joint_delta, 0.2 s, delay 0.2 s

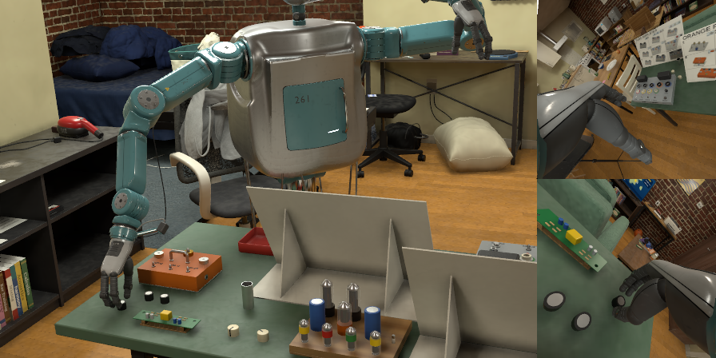R joints 66 69 -115 55 -123 17 -102, 414 -681 27, 0 0 -100, 68 -73 0, 31, tips 15 23 124, 24 69 125, 6 71 125. L joints 95 66 -47 119 82 -105 47, 415 315 493, 0 0 -100, -100 0 0, 96, tips 15 12 123, 21 -106 124, 4 -106 125. Torso joints 388. Base. Camera 1996 -953 807, -88 37 -31, 41 91 -6

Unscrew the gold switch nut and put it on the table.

R576577519605497575446501t500500500i500501500m500499500 L500501500501500500500500 B500500500
